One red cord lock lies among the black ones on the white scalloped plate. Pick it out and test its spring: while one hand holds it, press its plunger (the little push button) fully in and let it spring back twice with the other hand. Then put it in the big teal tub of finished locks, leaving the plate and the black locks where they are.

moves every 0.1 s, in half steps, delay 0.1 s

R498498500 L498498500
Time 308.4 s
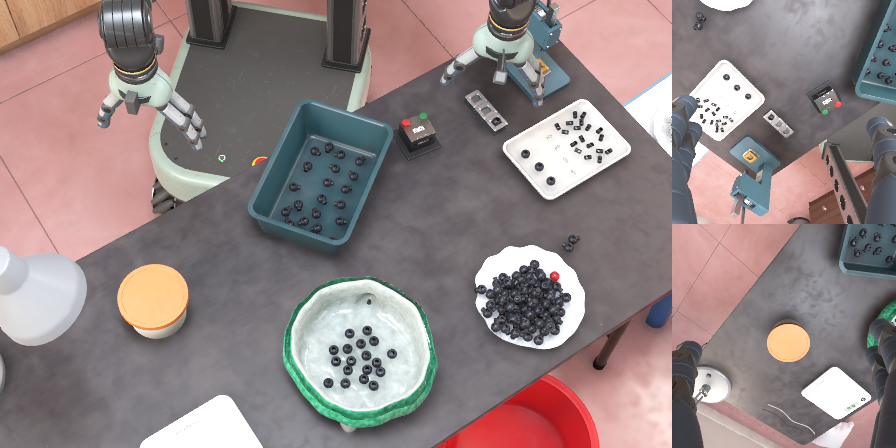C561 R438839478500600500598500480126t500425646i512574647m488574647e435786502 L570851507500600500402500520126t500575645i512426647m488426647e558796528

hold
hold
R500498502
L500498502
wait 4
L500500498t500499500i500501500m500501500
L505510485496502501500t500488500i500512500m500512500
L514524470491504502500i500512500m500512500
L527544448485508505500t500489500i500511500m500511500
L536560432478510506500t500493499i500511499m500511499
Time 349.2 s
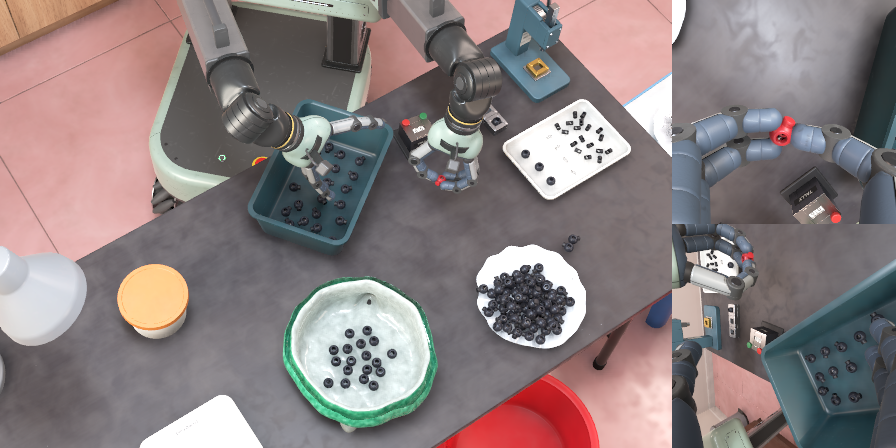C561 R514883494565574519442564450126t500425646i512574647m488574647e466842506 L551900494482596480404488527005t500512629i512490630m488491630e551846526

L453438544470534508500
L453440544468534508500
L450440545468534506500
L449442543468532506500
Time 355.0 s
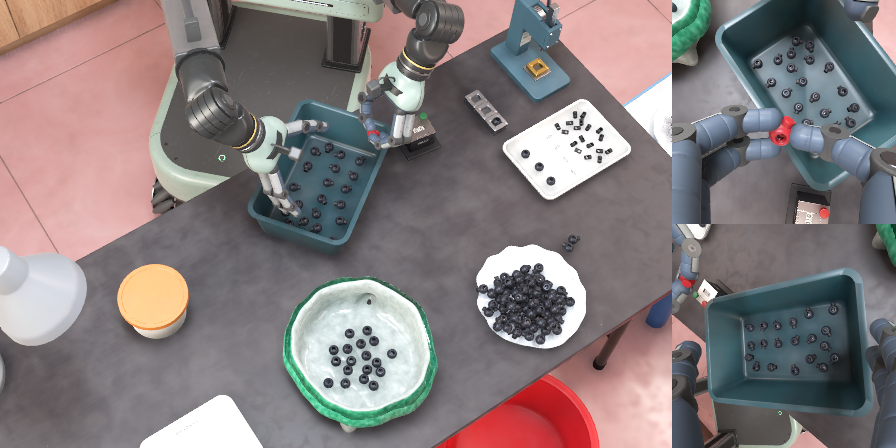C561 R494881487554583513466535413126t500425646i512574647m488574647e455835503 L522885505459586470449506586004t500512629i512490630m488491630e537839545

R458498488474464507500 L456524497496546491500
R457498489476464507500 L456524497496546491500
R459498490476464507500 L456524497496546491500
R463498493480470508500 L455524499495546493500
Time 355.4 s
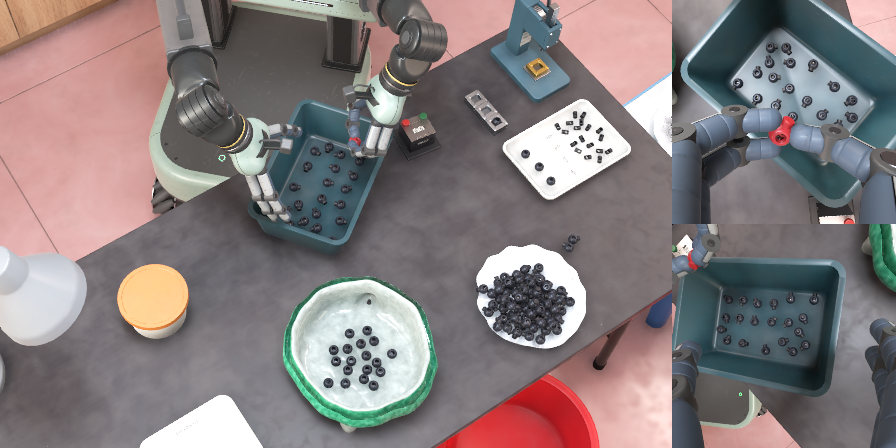C561 R486881485547587510485519403126t500425646i512574647m488574647e452833503 L515890505458588480475510596004t500512629i512490630m488491630e532841540

R471496494484476507500 L457524500497548493500
R482498496491486504500 L457526502497548495500
L457526502497548495500
L455530503495546495500
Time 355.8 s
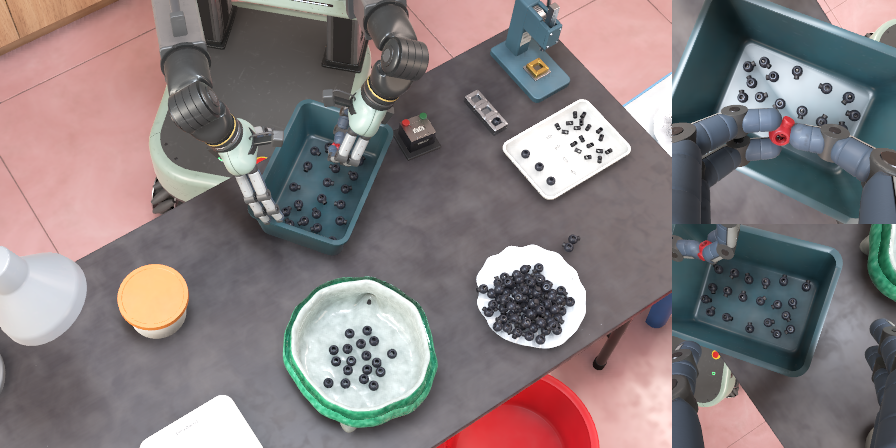C561 R481881484542590508500509400126t500425646i512574647m488574647e450831503 L507894505457590490504513599004t500512629i512490630m488491630e527844534

L456542504497544495500
L463572503496532497500
L473602503498520500500
L481612502
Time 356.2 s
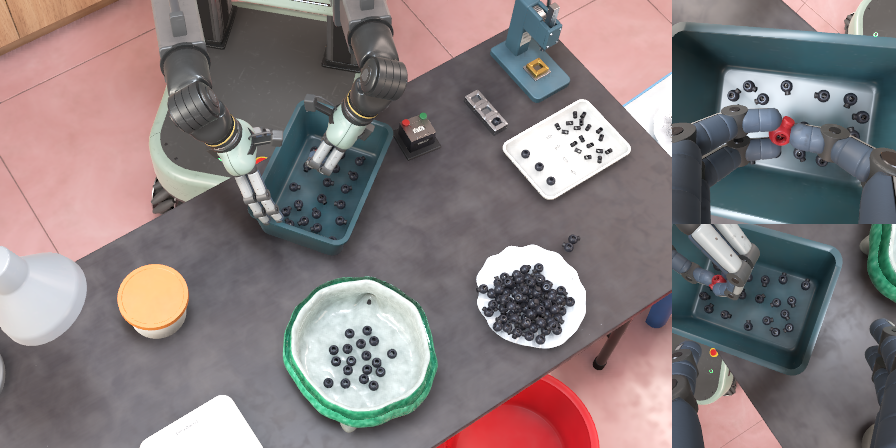C561 R481881484542590508501509400126t500425646i512574647m488574647e450831503 L500902505458591499529515595004t500512629i512490630m488491630e521850530

L485602501
L490582500
L494560501
L496536501
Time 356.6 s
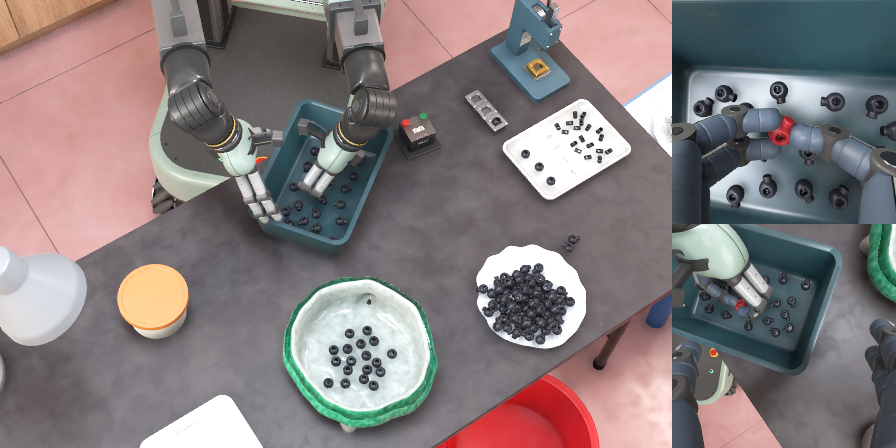C561 R481881484542590508501509400126t500425646i512574647m488574647e450831503 L497920505458591500533515593004t500512629i512490630m488491630e519864530

hold
hold
L500498500
hold
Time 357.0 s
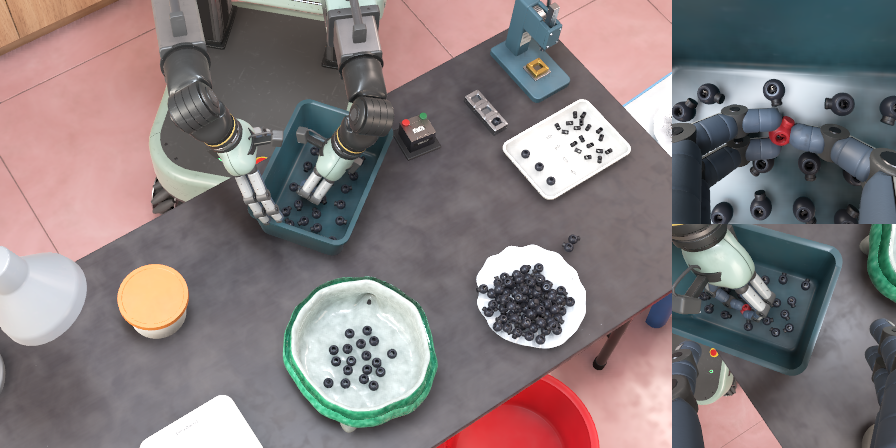C561 R481881484542590508501509400126t500425646i512574647m488574647e450831503 L496925505458591500533515593004t500512629i512490630m488491630e518868530

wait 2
Lt500493496i500507496m500506496
Lt500499500i500501500m500501500
Lt500502500i500498500m500498500
Lt500504500i500496500m500496500
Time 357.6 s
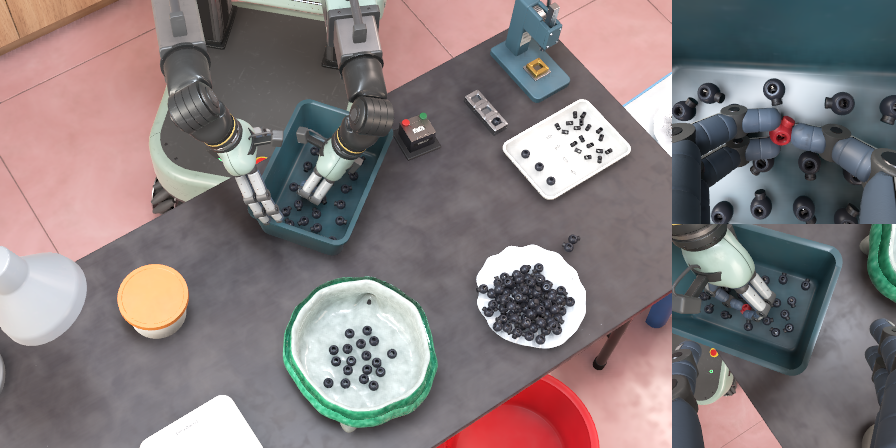C561 R481881484542590508501509400126t500425646i512574647m488574647e450831503 L497925505458591500533515593006t500513630i512489631m488490631e518868530

Lt500510499i500489499m500489499
Lt500512500i500488500m500487500
Lt500507500i500491500m500490500
Lt500502500i500497500m500496500
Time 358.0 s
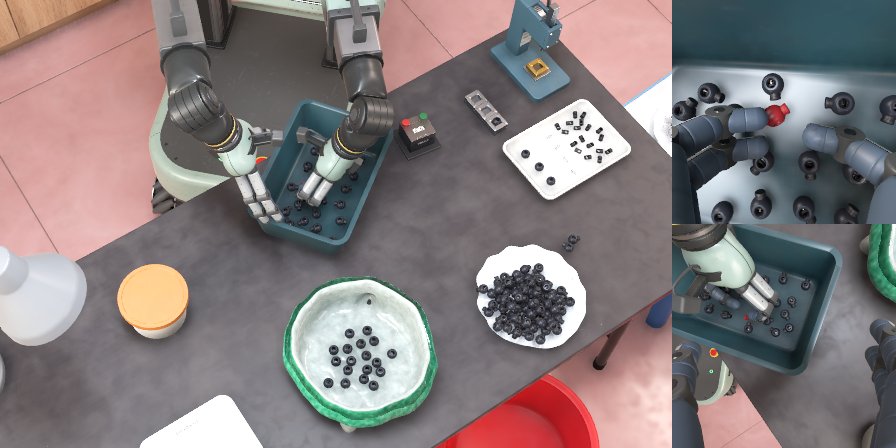C561 R481881484542590508501509400126t500425646i512574647m488574647e450831503 L497925505458591500533515593027t500524629i512479630m488479630e518868530

Lt500499500
Lm500501500
L500490500t500499500
L502474500
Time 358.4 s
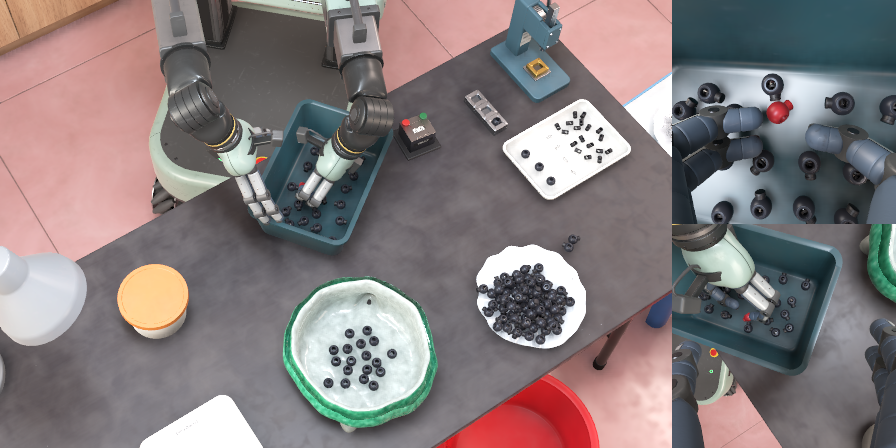C561 R481881484542590508501509400126t500425646i512574647m488574647e450831503 L497925505458591500533515593029t500524629i512478630m488478630e518868530

L506448501
L508420500
L512396500
L516380501
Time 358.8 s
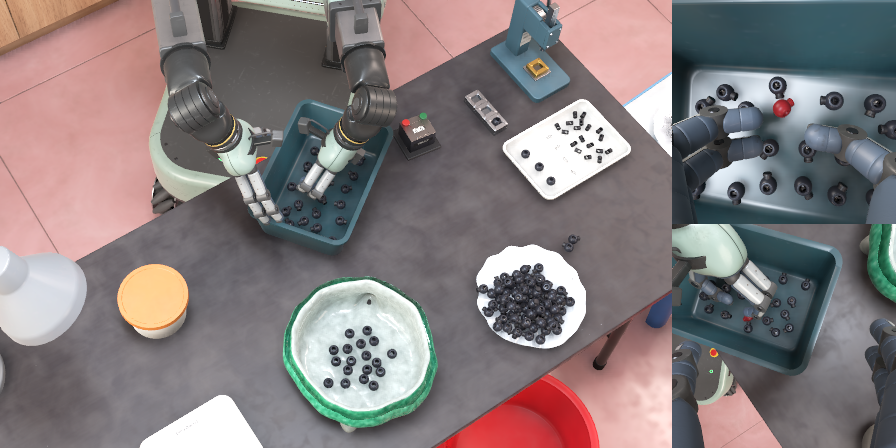C561 R481881484542590508501509400126t500425646i512574647m488574647e450831503 L498915505458591500533515593028t500523629i512478630m488478630e519862530

L520372502
L522370500
L520380500
L518398500
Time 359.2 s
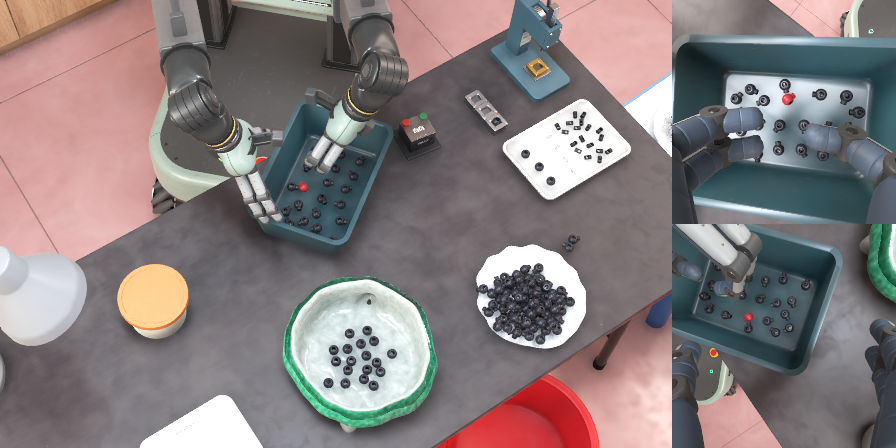C561 R481881484542590508501509400126t500425646i512574647m488574647e450831503 L501894505458591500533515593028t500523629i512478630m488478630e521845530

L512428500
L506460499
hold
L500496500
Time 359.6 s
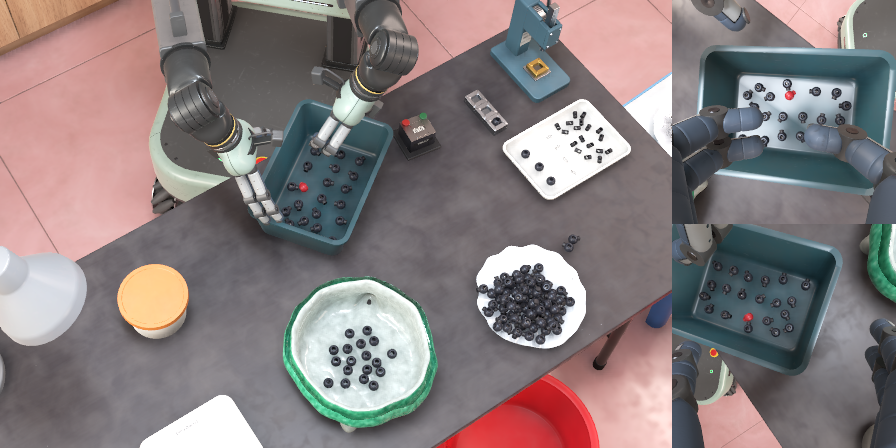C561 R481881484542590508501509400126t500425646i512574647m488574647e450831503 L503882505458591500533515593028t500523629i512478630m488478630e524834529

hold
hold
hold
hold
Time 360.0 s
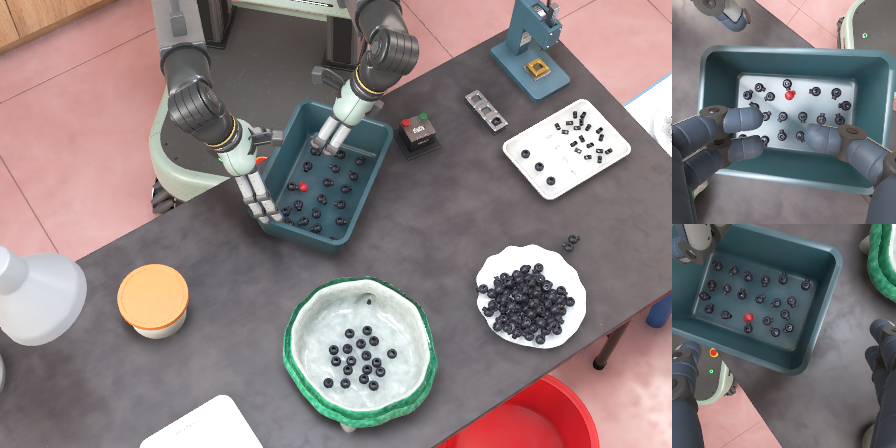C561 R481881484542590508501509400126t500425646i512574647m488574647e450831503 L503882505458591500533515593028t500523629i512478630m488478630e524834529

hold
hold
hold
hold
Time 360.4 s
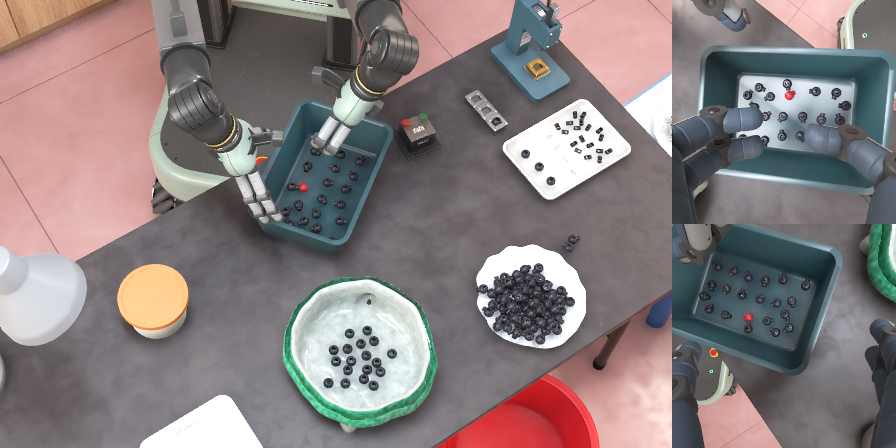C561 R481881484542590508501509400126t500425646i512574647m488574647e450831503 L503882505458591500533515593028t500523629i512478630m488478630e524834529

done
